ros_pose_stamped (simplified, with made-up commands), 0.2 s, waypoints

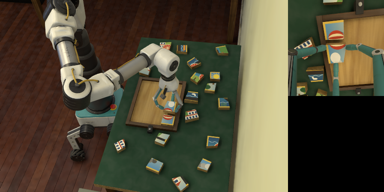R 453 -396 54, 0 0 -100, -67 74 0, 56, tips 0 -35 199, 31 18 199, -29 16 200. Base. Camera 480 -1351 1354, -9 61 -78, 99 1 -10
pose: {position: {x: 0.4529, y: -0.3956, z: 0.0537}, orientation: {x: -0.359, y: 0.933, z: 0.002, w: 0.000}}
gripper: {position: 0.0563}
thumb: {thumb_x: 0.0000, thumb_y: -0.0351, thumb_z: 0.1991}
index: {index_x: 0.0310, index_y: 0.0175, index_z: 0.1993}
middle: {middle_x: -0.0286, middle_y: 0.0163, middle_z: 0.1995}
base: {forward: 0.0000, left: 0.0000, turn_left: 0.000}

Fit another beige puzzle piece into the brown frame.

pose: {position: {x: 0.4527, y: -0.3994, z: 0.0405}, orientation: {x: -0.357, y: 0.934, z: -0.002, w: 0.002}}
gripper: {position: 0.0416}
thumb: {thumb_x: 0.0000, thumb_y: -0.0304, thumb_z: 0.1979}
index: {index_x: 0.0256, index_y: 0.0123, index_z: 0.1983}
middle: {middle_x: -0.0254, middle_y: 0.0145, middle_z: 0.1988}
base: {forward: 0.0000, left: 0.0006, turn_left: 0.000}
